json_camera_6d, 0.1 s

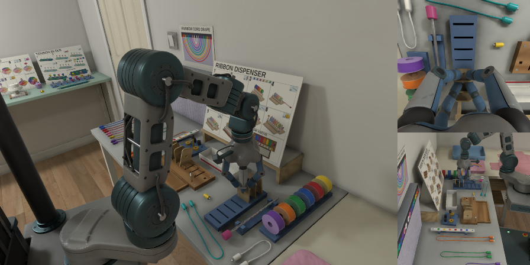R 138 156 805, 10 88 47, 13 -48 87, 20, tips 0 -19 157, 19 0 157, 0 20 157, -19 0 157. Base. Camera 605, -9 -88 -46
{"arm": {"position": [0.138, 0.156, 0.805], "rotation": [-0.987, 0.025, 0.157, 0.126, -0.478, 0.869], "gripper": 0.020, "thumb": [0.000, -0.019, 0.157], "index": [0.019, 0.000, 0.157], "middle": [0.000, 0.020, 0.157], "ring": [-0.019, 0.000, 0.157]}, "base": [0.000, 0.000, 0.000]}

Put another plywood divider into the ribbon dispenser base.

{"arm": {"position": [0.137, 0.156, 0.804], "rotation": [-0.987, 0.026, 0.157, 0.126, -0.479, 0.869], "gripper": 0.019, "thumb": [0.000, -0.017, 0.157], "index": [0.017, 0.000, 0.157], "middle": [0.000, 0.018, 0.157], "ring": [-0.017, 0.000, 0.157]}, "base": [0.000, 0.000, 0.000]}
